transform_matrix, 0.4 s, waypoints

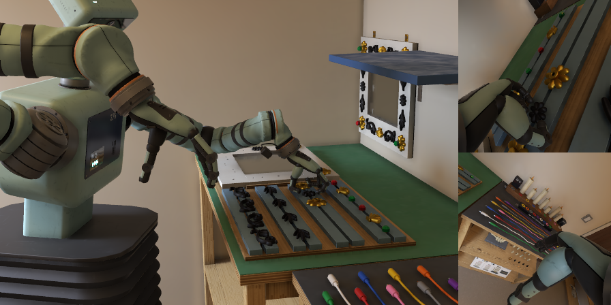R 398 -395 263, 0 0 -100, 100 0 0, 81, tips 13 -10 103, 18 89 104, 3 90 105. L 532 271 22, 0 0 -100, -100 4 0, 23, tips 14 -14 90, 14 -64 91, 5 -37 62. Base. Camera 638 -1148 495, -21 95 -24, 98 21 -3
right matrix: 0.001 1.000 0.000 0.398 1.000 -0.001 0.001 -0.395 0.001 0.000 -1.000 0.263; gripper: 0.081; thumb: 0.013 -0.010 0.103; index: 0.018 0.089 0.104; middle: 0.003 0.090 0.105
left matrix: -0.038 -0.999 -0.001 0.532 -0.999 0.038 0.003 0.271 -0.003 0.001 -1.000 0.022; gripper: 0.023; thumb: 0.014 -0.014 0.090; index: 0.014 -0.064 0.091; middle: 0.005 -0.037 0.062
base: 0.000 0.000 0.000

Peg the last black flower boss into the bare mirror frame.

right matrix: 0.001 1.000 0.000 0.398 1.000 -0.001 0.002 -0.395 0.002 0.000 -1.000 0.263
left matrix: -0.037 -0.999 -0.001 0.531 -0.999 0.037 0.004 0.271 -0.004 0.001 -1.000 0.014; index: 0.013 -0.064 0.091; middle: 0.005 -0.037 0.063
